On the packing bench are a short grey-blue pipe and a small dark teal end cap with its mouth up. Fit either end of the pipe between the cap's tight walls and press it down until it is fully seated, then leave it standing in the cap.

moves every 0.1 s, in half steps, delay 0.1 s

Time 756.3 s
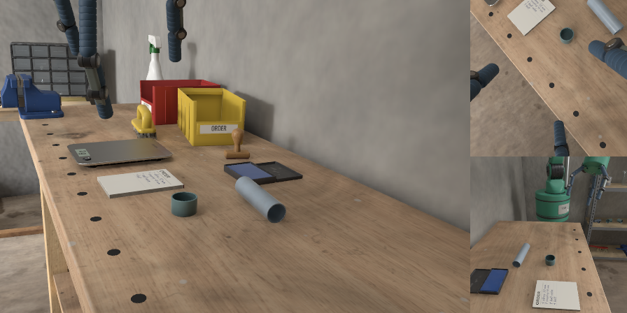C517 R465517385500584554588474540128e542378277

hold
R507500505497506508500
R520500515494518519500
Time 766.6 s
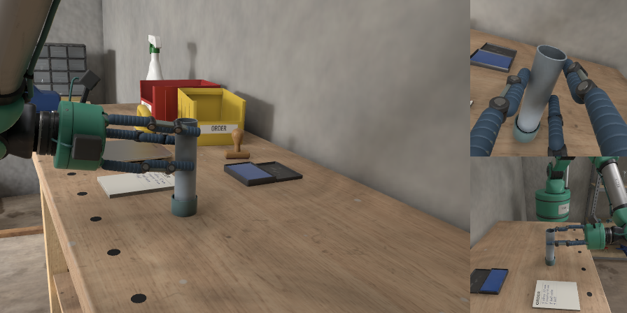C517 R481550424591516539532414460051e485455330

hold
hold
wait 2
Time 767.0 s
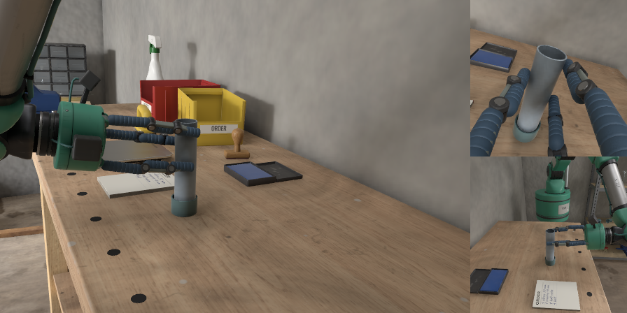C517 R481550424591516539532414460051e485455330

R497498499
hold
hold
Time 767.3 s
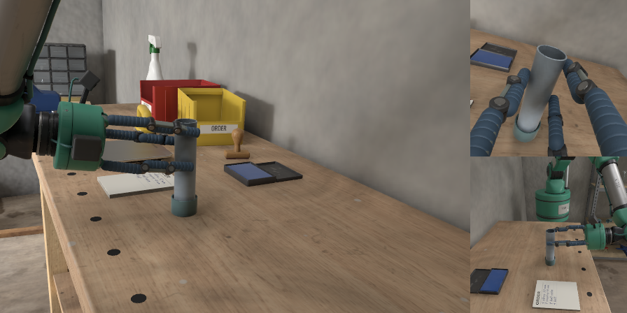C517 R481550424591516539532414460051e485455330

hold
R502508499
R500518500
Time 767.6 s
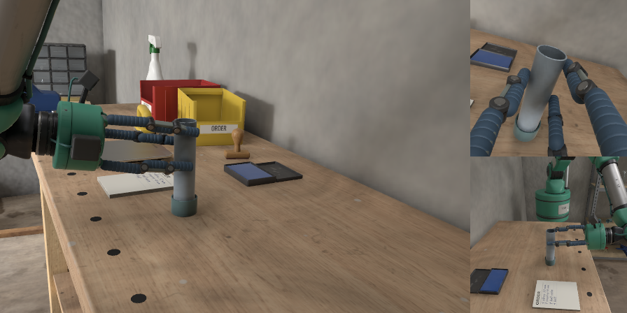C517 R481550424591516539532414460051e485455330

R500524500
R500522500
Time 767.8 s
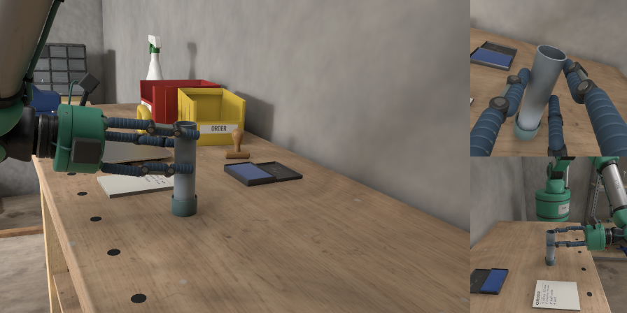C517 R481552424591516539532414460051e485456330

R500516500
R500512500
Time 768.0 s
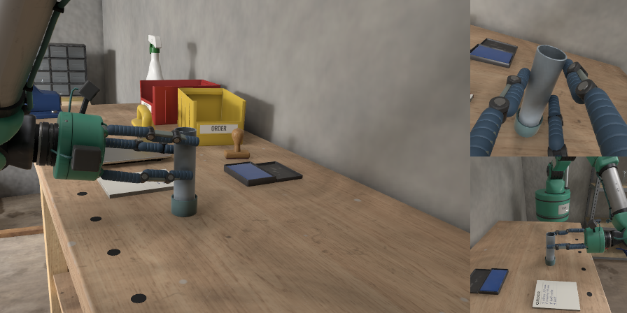C517 R481554424591515539532414460051e484458330

R500510500
R500508500
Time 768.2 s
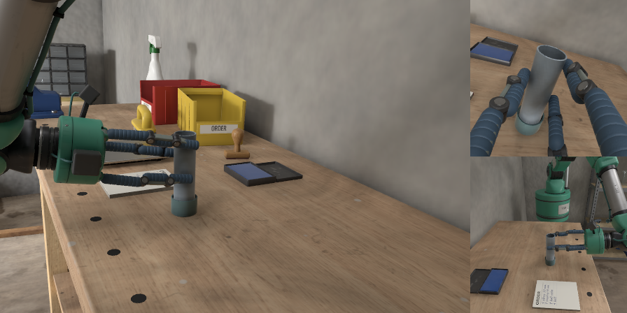C517 R481556424591515539532414460051e484459331

hold
hold
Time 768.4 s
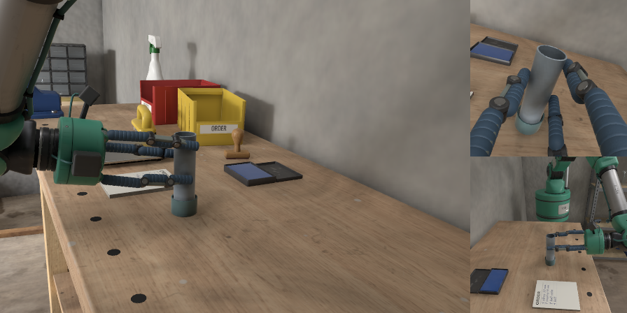C517 R481556424591515539532414459051e484460331

R500504500
R500502500500500500529
hold
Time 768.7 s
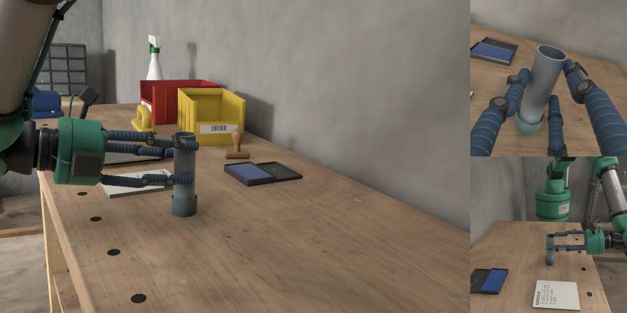C517 R481556424591515539532414459051e484460331

hold
hold
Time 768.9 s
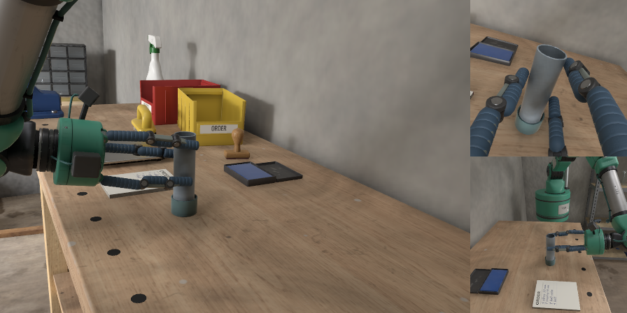C517 R481556424591515539532414459065e484460331

hold
hold
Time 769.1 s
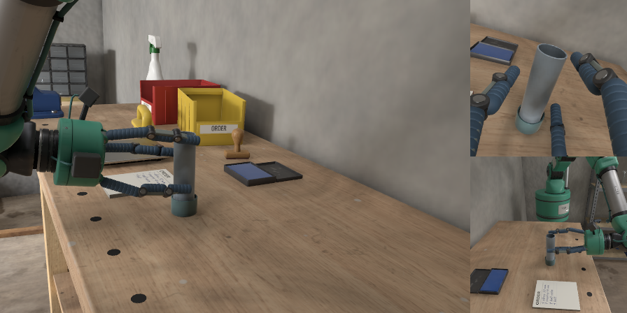C517 R481556424591515539532414459081e484460331

R497498499
R486496494
R469492486
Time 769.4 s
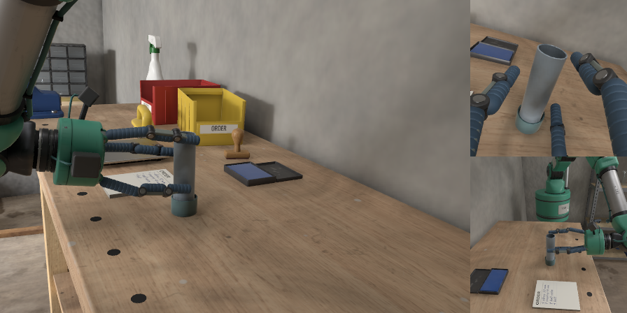C517 R480556424591515539532414459081e484460331

R455482480
R447470477499500503500
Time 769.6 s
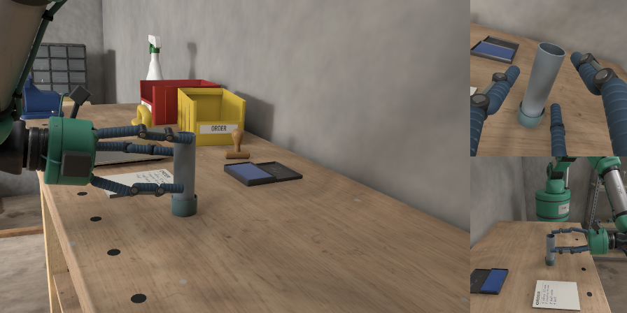C517 R476555422591515539532414459081e483460330

R449454478496500511500
R455438480492500520500
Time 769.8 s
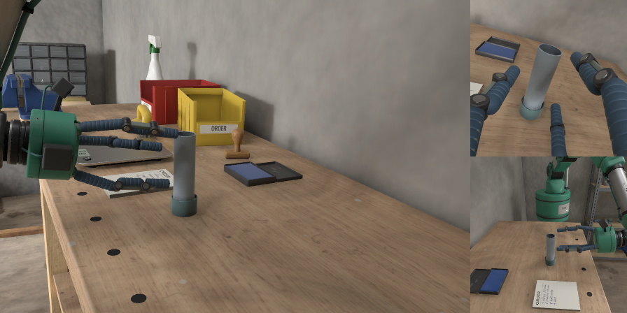C517 R471552420591517539533415460081e481460327

R469426486491500522500
R482426491492500520500
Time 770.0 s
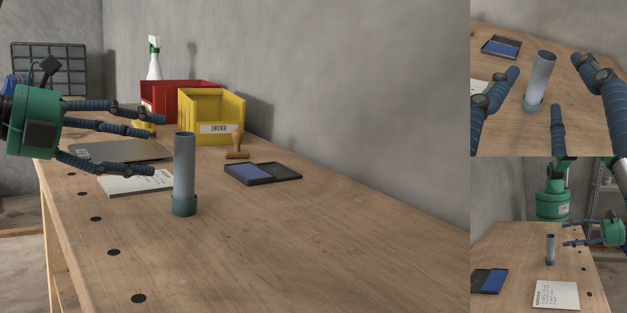C517 R466545418589525539539416463081e481454324

R491436495492500515500
R496444497495500512500
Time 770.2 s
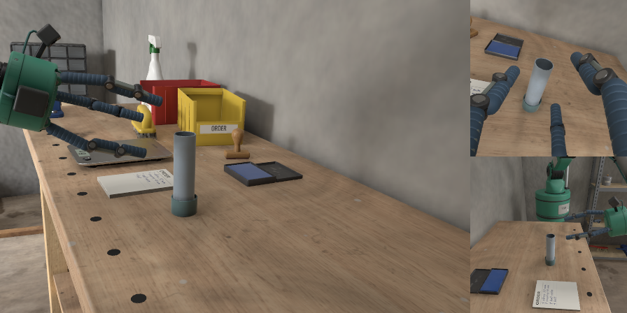C517 R465538417587531538545418465081e483446322

R498468501497502508500
R499488498
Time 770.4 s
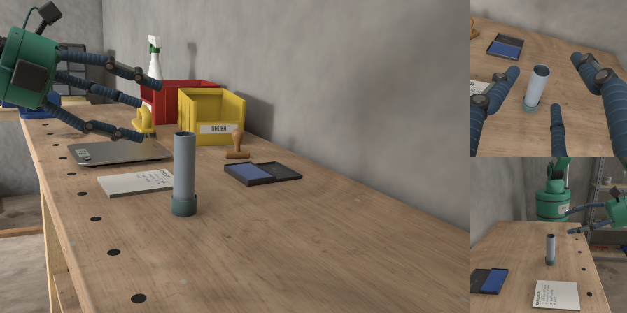C517 R465532417586535538548419466081e485440321

R500500500
hold
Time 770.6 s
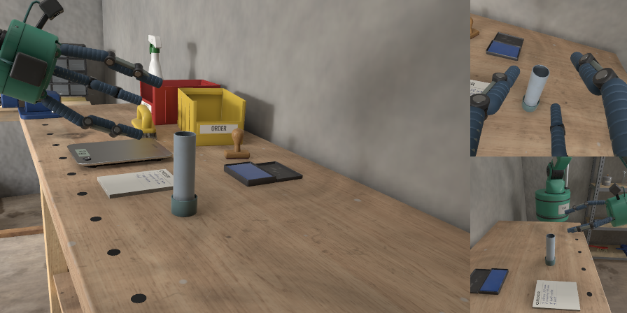C517 R464532417586536537549419466081e486439320

hold
hold
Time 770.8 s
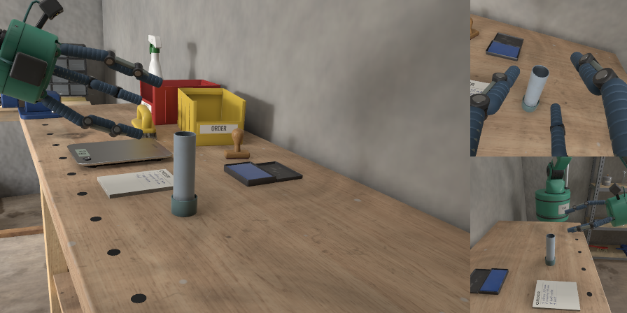C517 R465532417586536537548419466081e486439320

hold
hold
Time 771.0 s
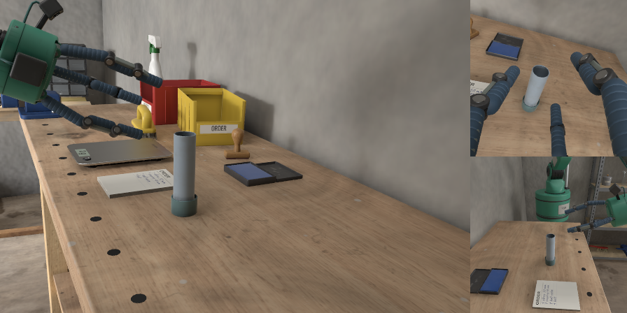C517 R465532417586536537548419466081e486439320

hold
hold
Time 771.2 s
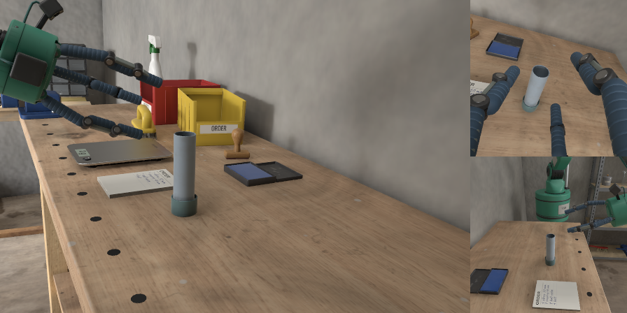C517 R465532417586536537548419466081e486439320

hold
hold
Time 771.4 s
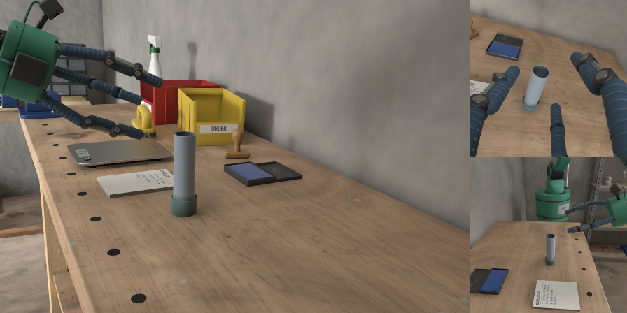C517 R465532417586536537548419466081e486439320

done
